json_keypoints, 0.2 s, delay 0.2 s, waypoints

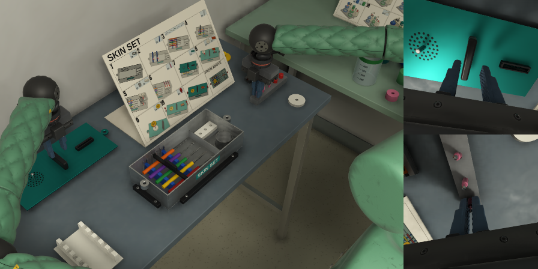R 809 -384 40, 0 0 -100, -98 -19 0, 6. L 939 257 65, 0 0 -100, 18 -98 0, 32. Camera -65 519 1099, 56 -43 -71, -60 -80 1
{"right": {"points": [808.9, -384.0, 160.3, 822.0, -381.4, 40.3, 796.0, -386.4, 40.3]}, "left": {"points": [938.9, 256.1, 184.9, 943.6, 231.0, 64.8, 934.2, 282.1, 65.0]}}

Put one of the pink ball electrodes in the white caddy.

{"right": {"points": [808.6, -383.9, 180.3, 820.6, -381.7, 60.3, 797.3, -386.1, 60.3]}, "left": {"points": [938.1, 257.0, 184.6, 942.8, 231.5, 64.6, 933.3, 282.6, 64.6]}}
